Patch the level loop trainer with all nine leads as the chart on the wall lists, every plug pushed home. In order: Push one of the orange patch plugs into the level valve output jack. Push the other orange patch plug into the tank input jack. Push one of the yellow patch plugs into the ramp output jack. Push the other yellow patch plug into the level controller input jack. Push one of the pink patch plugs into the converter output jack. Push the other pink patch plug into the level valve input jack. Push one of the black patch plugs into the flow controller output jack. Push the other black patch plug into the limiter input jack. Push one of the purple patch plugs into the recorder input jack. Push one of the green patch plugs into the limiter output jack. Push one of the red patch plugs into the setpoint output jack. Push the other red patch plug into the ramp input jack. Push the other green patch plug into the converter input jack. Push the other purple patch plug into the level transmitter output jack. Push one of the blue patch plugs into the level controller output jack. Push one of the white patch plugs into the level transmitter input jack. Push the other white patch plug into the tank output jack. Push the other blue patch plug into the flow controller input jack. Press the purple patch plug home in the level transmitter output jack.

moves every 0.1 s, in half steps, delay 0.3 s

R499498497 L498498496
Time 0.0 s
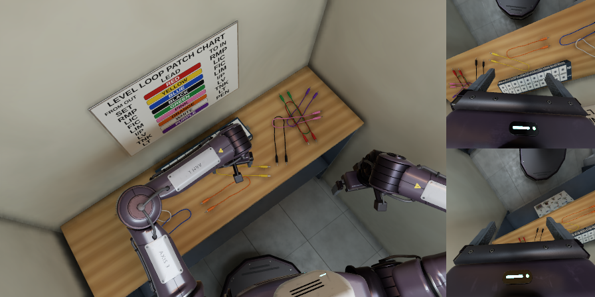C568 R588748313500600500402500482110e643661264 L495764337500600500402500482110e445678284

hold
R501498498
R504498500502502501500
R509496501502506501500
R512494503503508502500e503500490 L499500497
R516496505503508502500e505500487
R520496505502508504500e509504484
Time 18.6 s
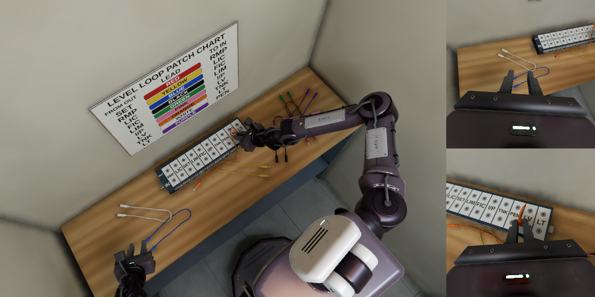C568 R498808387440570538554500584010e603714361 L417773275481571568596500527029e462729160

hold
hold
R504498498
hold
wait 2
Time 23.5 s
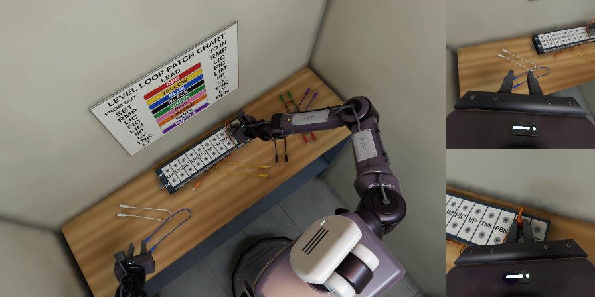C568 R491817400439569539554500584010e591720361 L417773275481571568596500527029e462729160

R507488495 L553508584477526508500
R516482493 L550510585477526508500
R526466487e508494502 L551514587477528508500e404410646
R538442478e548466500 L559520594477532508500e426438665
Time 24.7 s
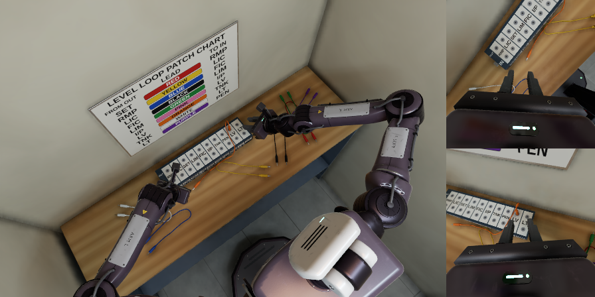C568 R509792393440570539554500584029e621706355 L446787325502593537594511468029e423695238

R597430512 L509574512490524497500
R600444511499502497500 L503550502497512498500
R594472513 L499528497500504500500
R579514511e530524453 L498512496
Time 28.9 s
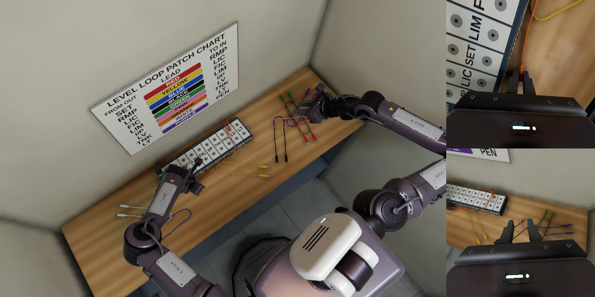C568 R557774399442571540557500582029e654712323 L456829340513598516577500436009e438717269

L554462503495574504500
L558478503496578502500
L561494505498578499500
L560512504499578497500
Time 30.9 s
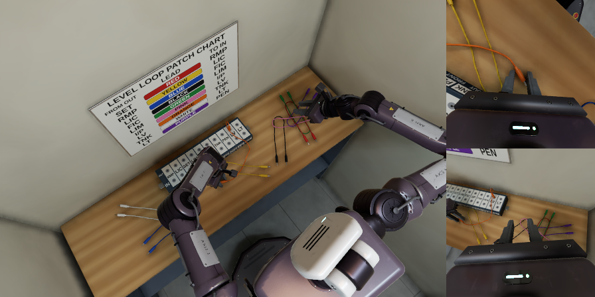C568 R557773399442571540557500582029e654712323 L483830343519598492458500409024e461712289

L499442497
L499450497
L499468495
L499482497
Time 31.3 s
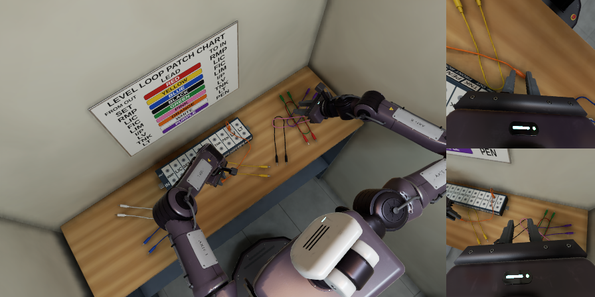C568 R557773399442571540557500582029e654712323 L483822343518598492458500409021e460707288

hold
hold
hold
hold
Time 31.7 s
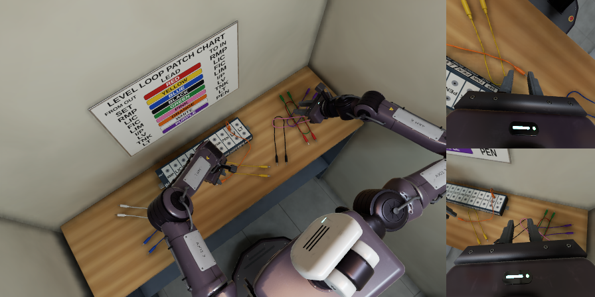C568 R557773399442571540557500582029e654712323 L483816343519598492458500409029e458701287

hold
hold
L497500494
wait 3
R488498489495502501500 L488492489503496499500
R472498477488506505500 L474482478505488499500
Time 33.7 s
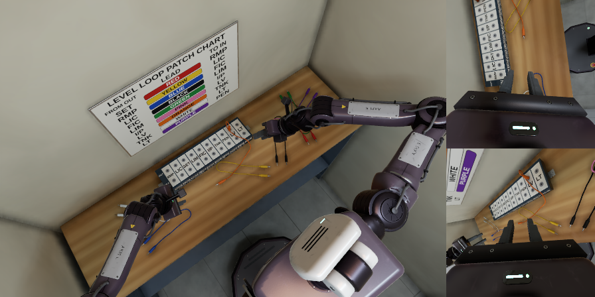C568 R517778370438578505578561515029e630702350 L445790317528587541541528413029e422693222

R427550439440536488500 L412444436519456460500
R433558445441536487500 L416450438518460457500
R442570453443536483500 L422464443519466460500
R454580460444534481500e423560502 L432484449515472467500
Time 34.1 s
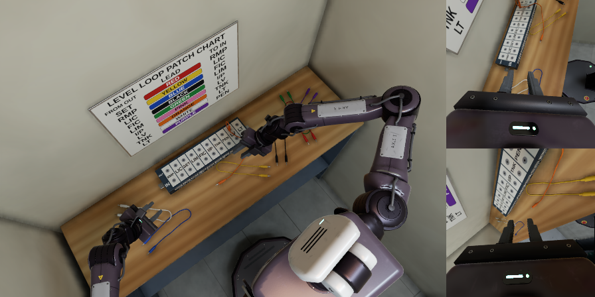C568 R500785357438578488577557472029e611704359 L428778306530573561572525435029e429705189

R469578470451530481500e436556495 L457502466509484477500
R483572481461524484500e452552491 L481516485504492489500
R495552493477514491500 L498514496
R504534498490506497500 L503506499
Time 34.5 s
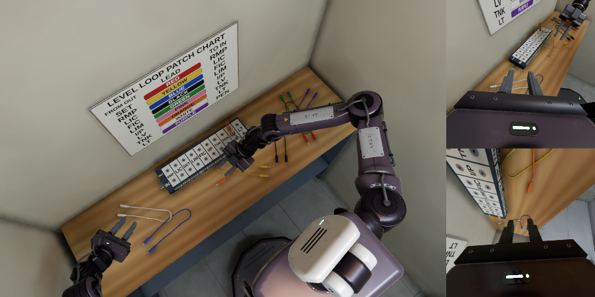C568 R483801345441574468567522429029e593716362 L408769291529553580593504463029e436709177

R504516500497504498500
R503506499
hold
L503498499
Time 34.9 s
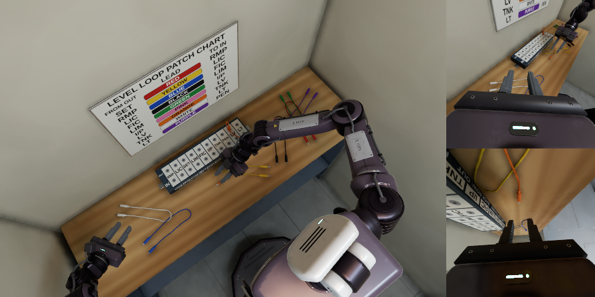C568 R481814342443572460559501419029e586724360 L405772290529550581594499467029e436709177

hold
hold
hold
hold
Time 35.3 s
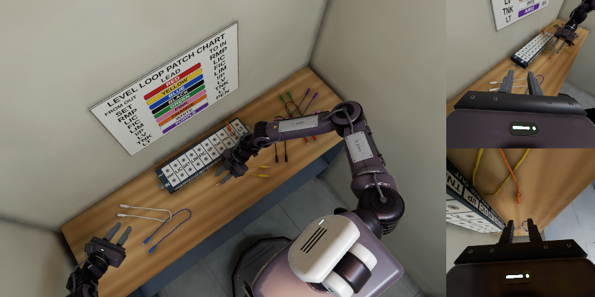C568 R481815342443572460558500418029e585725360 L405772289529550581594500467029e436709177

hold
R506498501 L506496501
hold
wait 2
R505520503500508500493
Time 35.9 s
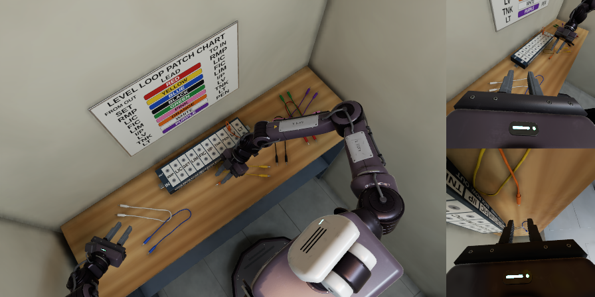C568 R481815342443572460558500418029e586725360 L405772290529550581594500467029e436709177

R507540504500516500500
R508554502500514500500
R505554503500508500500
R504544500500504500500
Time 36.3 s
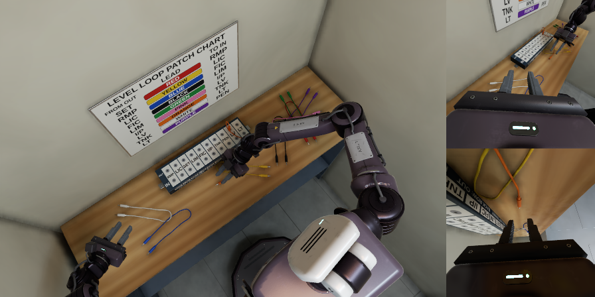C568 R482818343442572462554500416029e586726360 L405772290529550581594500467029e436709177

R503528499
R503514499
hold
R503506499500500500478
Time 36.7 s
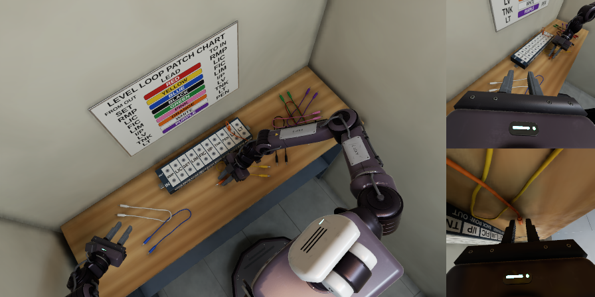C568 R482829343440572465550500413022e586733358 L405772290529550581594500467029e436709177

hold
hold
hold
hold
hold
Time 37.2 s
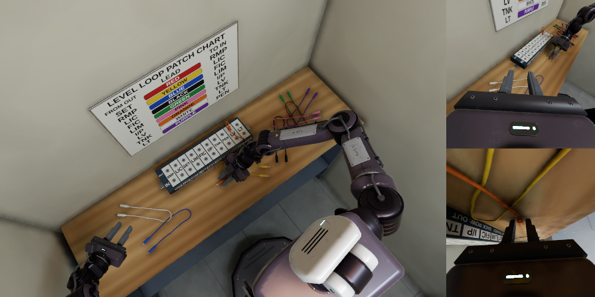C568 R482829343439571465550500413022e585734357 L406772290529550581594500467029e436709177

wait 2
R503488499
R506470501503498502500
R510450503519490507500e520462514
R517444503536482509500e523452516
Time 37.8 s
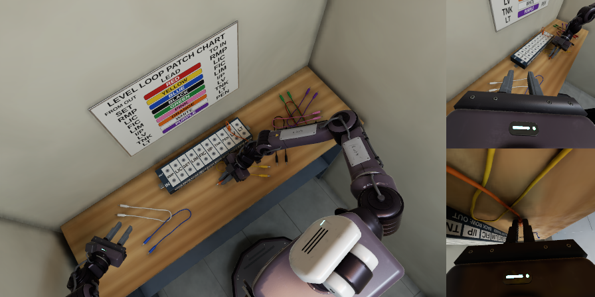C568 R482829343439571465550500413010e585734357 L405772290529550581594500467029e436709177

R518450506550476510500e520452514
R518462508557474510500e517458510
R517468510560472507500e509462508
R519470511561472503500
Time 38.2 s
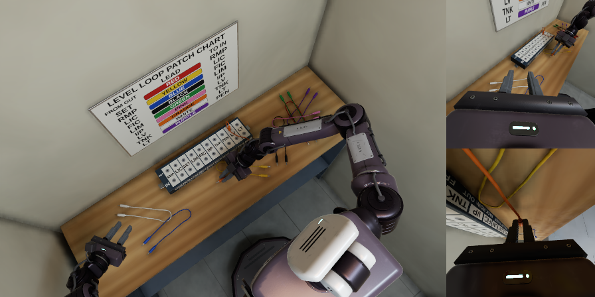C568 R483822344439573470554510416010e590727360 L405772290529550581594500467029e436709177

R522472515558470499500
R527476518558470496500
R531482522560470493500
R531486527559470490500
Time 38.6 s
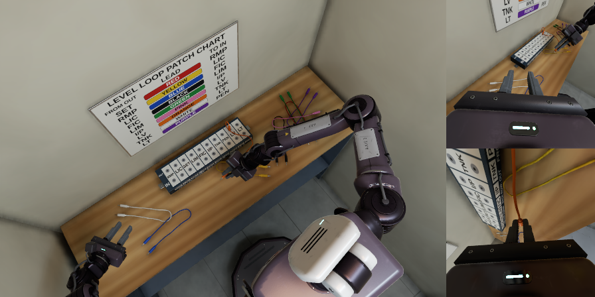C568 R487814346439579491567545441010e593718362 L405772290529550581594500467029e436709177

R529490530556470486500
R527494534556470484500e490488501
R524496535556470479500e488500500
R523500536555470476500e490508501
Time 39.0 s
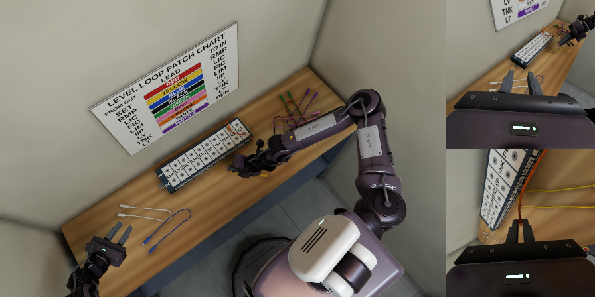C568 R493809351443581516580559488010e594711362 L405772290529550581594500467029e436709177

R522500538554470474500e478500501
R516500540554472471500e470502504
R504500541550474469500e462510501
R494502543545478470500
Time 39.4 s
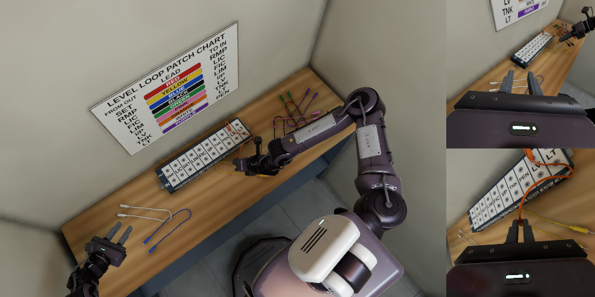C568 R497808358449579534586545525010e593710362 L405772290529550581594500467029e436709177

R485500533527486481500
R483498522
R490500513501500498500
R497500505
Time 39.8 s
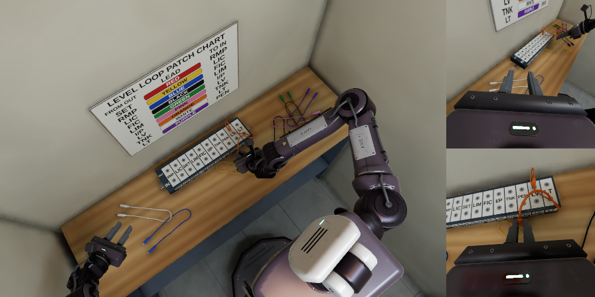C568 R499808368458571556583505556010e585711362 L405772290529550581594500467029e436709177

hold
R503498499
hold
hold
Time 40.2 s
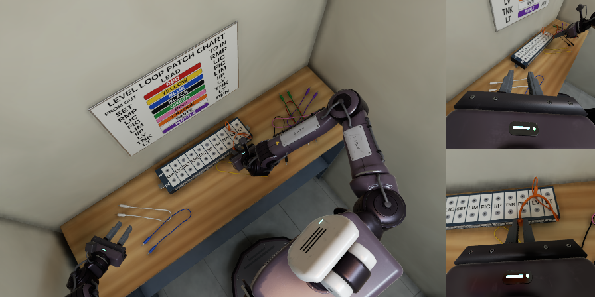C568 R496808372459571558581499558010e581711362 L405772290529550581594500467029e436709177

hold
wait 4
R477500508502500501500
R451502518
R443508523
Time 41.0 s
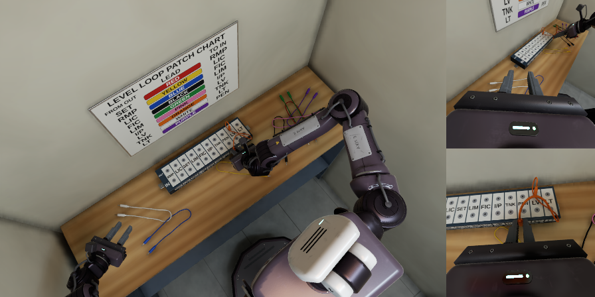C568 R496808372459571558581500558010e581711362 L405772290529550581594500467029e436709177

R450514522499500502500
R468514516
R488512509
R501510503
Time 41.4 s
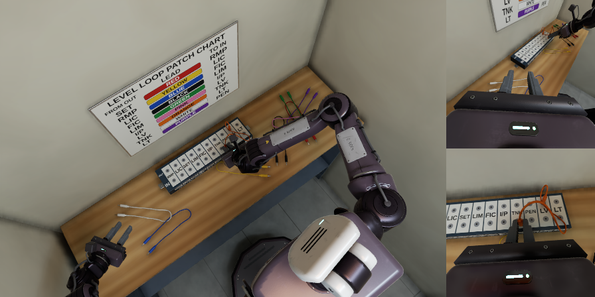C568 R486810376459570558582499558010e575714361 L405772290529550581594500467029e436709177

R503508499
R504508498
R503510499
R503514499
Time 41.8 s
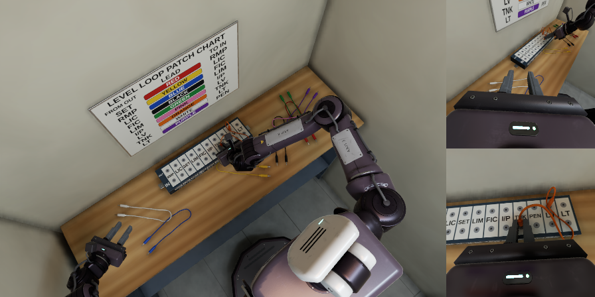C568 R483813378459570558582500558010e571716360 L405772290529550581594500467029e437709177

R505518499
R506518497
hold
hold
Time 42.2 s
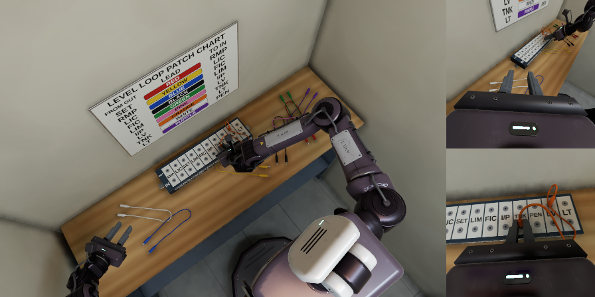C568 R483815378458569559582500558010e570717360 L405772289529550581594500467029e436709177

R506516497
R506522497
R506526497
R506528497
R507528495
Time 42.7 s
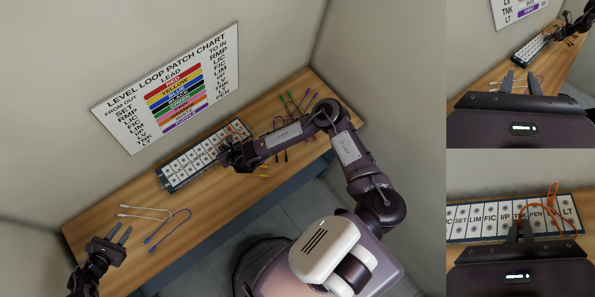C568 R483816378458569559582500558010e570718359 L405772289529550581594500467029e436709177

hold
R506520497
R504518500
R504512500
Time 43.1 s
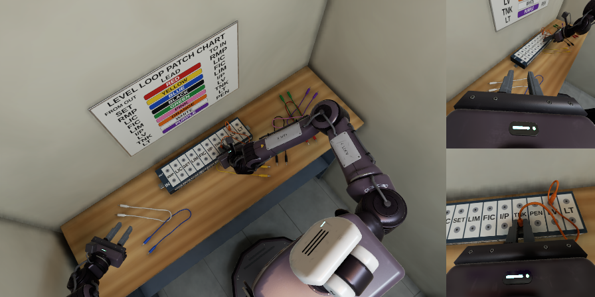C568 R483817378458568560582500557010e569719359 L405772289529550581594500467029e436709178

R503504499
hold
hold
hold
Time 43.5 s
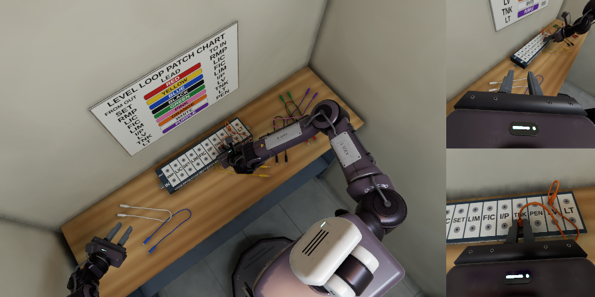C568 R483817378458569559582500558010e569719359 L406772289529550581594500467029e436709178

hold
R503500499500500500500 L517498507498500496500
R503498499502500501511 L534500517493498492500
R503496499 L561500531486496480500
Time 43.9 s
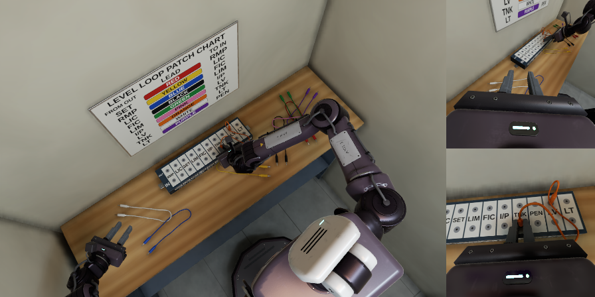C568 R483817378458569559582500558010e570718359 L405772290529550581594500467029e436709177

R503494499 L586502543476494470500
R508484493 L603504550468490463500
R516472484e509484505 L611504555464488458500
R525448468e520474509 L616506555460486458500
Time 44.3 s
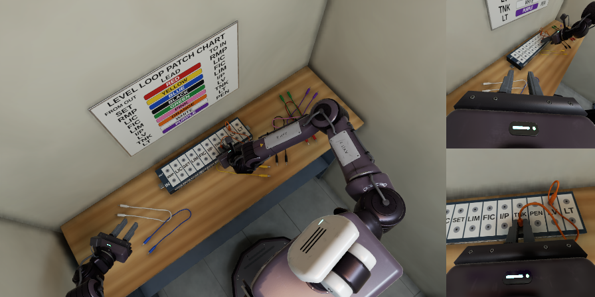C568 R483817378458569559582500558010e570718359 L412772293532552579594490468029e436709178

R536426458500500500508 L613508556459484460500
R552410463498496499500 L611510555457482463500e461474591
R567406476498492499500 L613512556456482465500e464470606
R582416506498488499500 L613512556455482467500
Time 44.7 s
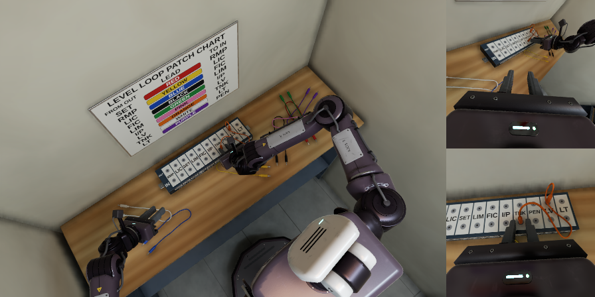C568 R485810374458569559582500558021e573715361 L436773305543561566588456484029e429706188

R592428532499486497500 L611514555454480469500
R598434547498486499500 L611516555452480472500
R597436549498486499500 L611520552451480474500
R593436547500486500500 L611524552450478475500
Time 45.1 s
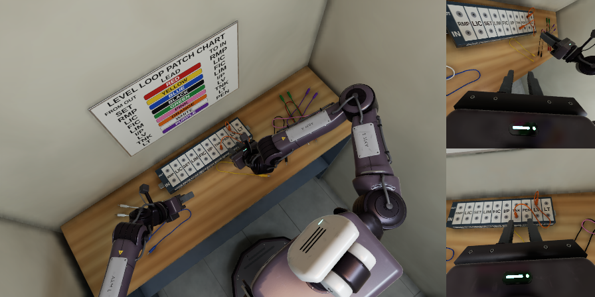C568 R498791369455570556578500562029e591704363 L460776317552569550574434514029e422701210

R593438547500486500500 L606528552450478478500e527518633
R595436548500486500500 L604532551448478482500
R597440549500486500500 L603536550446478485500
R597464552500486500500 L599546548447478488500
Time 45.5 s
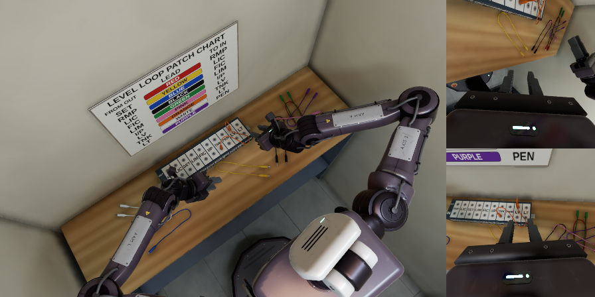C568 R519777380450570550571500570029e626699352 L484781329560573532555433550029e423702238

R597490552500486500500 L596554546448476491500
R583518541500488500500 L587566541447478492500
R564538530501492498500 L575576534448480493500
R539534520501496498500 L551578523455482497500
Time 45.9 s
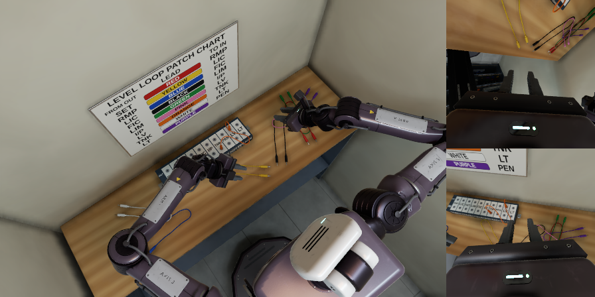C568 R541766390444570544563500578029e649709331 L507790341565575511537455581029e435709266

R522522510500498500500 L531572511465486501500
R511510502 L512552503481490501500
R505502496 L503532499493494500500
R500498496 L498516496497498501500
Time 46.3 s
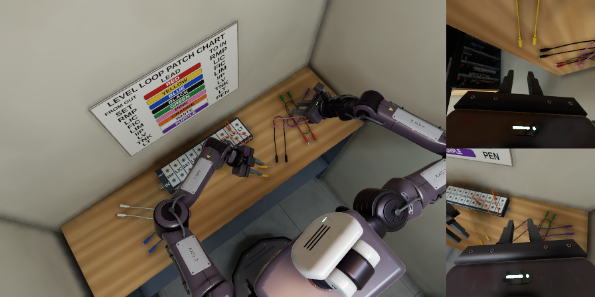C568 R556772398442570540557500582029e654713323 L524806349568573492522490597029e458721285

R499498497 L499508497
hold
hold
hold
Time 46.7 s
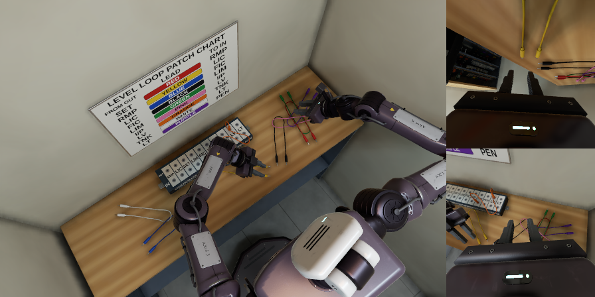C568 R557773399441570540557500582029e655713322 L526814349568572488517500598029e467726289

hold
hold
hold
hold
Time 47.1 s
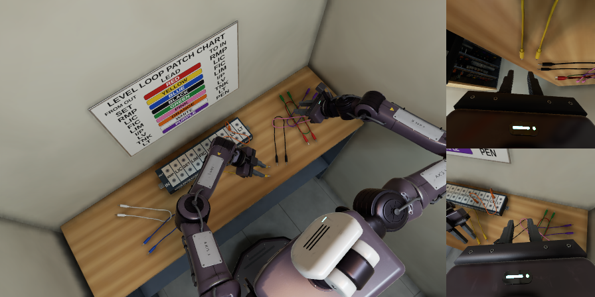C568 R557774399441570540557500582029e655713322 L526815350568572488518500598029e468726289

R498498496 L497498494
R497498494
L497498494
hold
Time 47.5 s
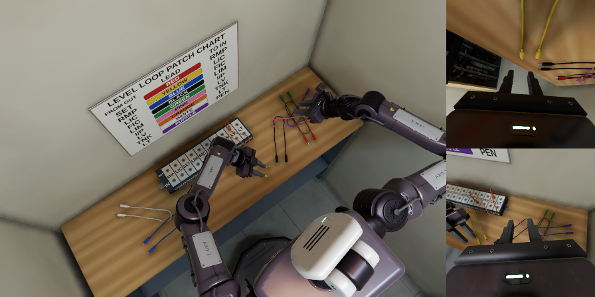C568 R557773399441570540557500582029e655713322 L526815350568572488518500598029e468726289

R499496497
L502498497500500500492
L505512496500496500500
L508532498500490500500
